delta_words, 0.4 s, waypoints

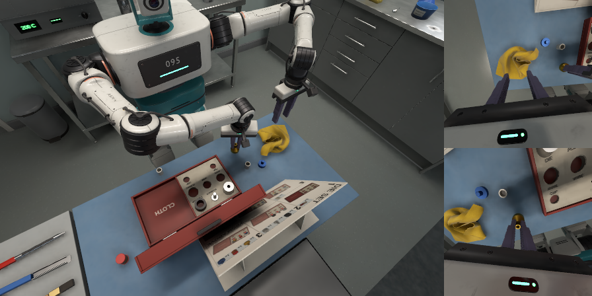R 71 708 484, 0 99 17, -100 0 -2, 13. L 252 617 566, 0 100 0, -83 0 -56, 49. Base. Camera 783, 2 83 55, 100 -2 0

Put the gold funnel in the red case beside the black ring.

R left 97 up 16 near 110 tipaway 0 close 13 L right 0 B500500500
